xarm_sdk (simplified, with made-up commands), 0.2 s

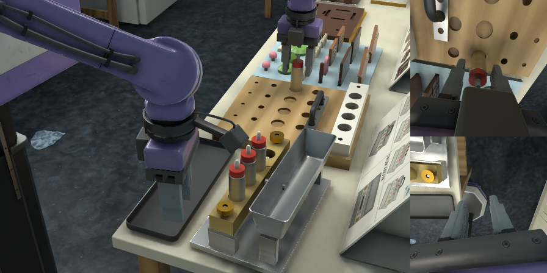R 521 -77 196, 0 1 -100, 36 -93 -1, 37. L 401 566 85, 0 0 -100, -98 -21 0, 44. Base. Camera 901 -550 724, -47 68 -57, 83 55 -3
right.set_servo_cartesian([520.9, -76.6, 196.0, -179.6, 0.1, 21.0])
right.set_gripper_position(333)
left.set_servo_cartesian([401.0, 566.4, 84.7, -179.7, -0.1, -78.0])
left.set_gripper_position(402)
base.move(0.0, 0.0, 0.0)

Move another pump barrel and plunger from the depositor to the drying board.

right.set_servo_cartesian([520.7, -77.2, 196.2, -179.6, 0.0, 21.0])
left.set_servo_cartesian([404.7, 552.4, 126.4, -180.0, 0.0, -78.3])
